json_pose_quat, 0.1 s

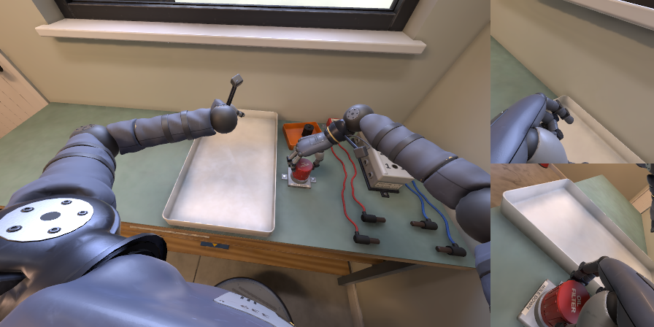R 558 24 73, 0 -1 -100, -44 90 -1, 51, tips 15 14 124, 24 80 125, 6 79 125, -10 40 64, -21 39 57. L 620 327 170, 77 -14 -62, -18 -98 0, 40, tips 15 -9 125, 15 -84 125, 6 -44 74, -10 -40 66, -21 -40 59. Base. Head 26 51. Camera 119 34 577, 56 28 -78, 44 -90 0
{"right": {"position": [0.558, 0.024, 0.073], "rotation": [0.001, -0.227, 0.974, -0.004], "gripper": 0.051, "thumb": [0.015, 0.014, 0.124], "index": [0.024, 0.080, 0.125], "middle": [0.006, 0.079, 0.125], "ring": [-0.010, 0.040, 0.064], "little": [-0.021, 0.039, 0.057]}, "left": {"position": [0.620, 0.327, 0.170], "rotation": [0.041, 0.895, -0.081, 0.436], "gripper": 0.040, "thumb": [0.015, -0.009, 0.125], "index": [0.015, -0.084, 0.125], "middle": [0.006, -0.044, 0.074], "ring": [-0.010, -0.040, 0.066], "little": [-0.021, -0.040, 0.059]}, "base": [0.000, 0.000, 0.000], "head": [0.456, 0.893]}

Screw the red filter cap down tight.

{"right": {"position": [0.558, 0.024, 0.074], "rotation": [0.004, -0.028, 1.000, 0.001], "gripper": 0.036, "thumb": [0.017, 0.047, 0.116], "index": [0.022, 0.061, 0.122], "middle": [0.006, 0.060, 0.120], "ring": [-0.010, 0.040, 0.061], "little": [-0.020, 0.040, 0.055]}, "left": {"gripper": 0.039, "index": [0.015, -0.085, 0.125]}}
